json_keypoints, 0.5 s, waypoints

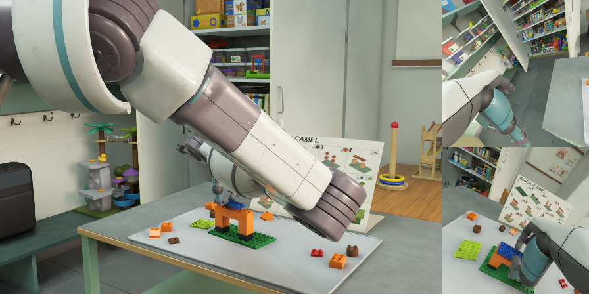R 721 -225 112, 15 3 -99, 86 -50 12, 7, tips 24 38 133, 27 76 135, 9 55 81. L 683 236 465, 0 0 -100, -93 -37 0, 119, tips 22 14 152, 30 -130 154, 6 -130 154. Camera -559 -514 522, 96 23 -18, 24 -97 -1
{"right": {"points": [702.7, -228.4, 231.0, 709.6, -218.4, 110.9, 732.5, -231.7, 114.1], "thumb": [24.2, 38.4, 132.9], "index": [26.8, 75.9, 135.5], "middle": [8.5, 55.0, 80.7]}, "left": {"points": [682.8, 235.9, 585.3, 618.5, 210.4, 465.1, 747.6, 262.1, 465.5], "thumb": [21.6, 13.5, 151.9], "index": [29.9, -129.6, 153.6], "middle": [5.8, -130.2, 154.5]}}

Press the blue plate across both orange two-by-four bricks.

{"right": {"points": [701.4, -227.3, 225.6, 713.2, -220.4, 106.0, 730.3, -230.4, 108.7], "thumb": [24.5, 41.1, 131.7], "index": [27.4, 72.2, 133.9], "middle": [8.5, 55.0, 81.8]}, "left": {"points": [682.9, 235.9, 585.2, 618.6, 210.4, 465.0, 747.6, 262.1, 465.4]}}
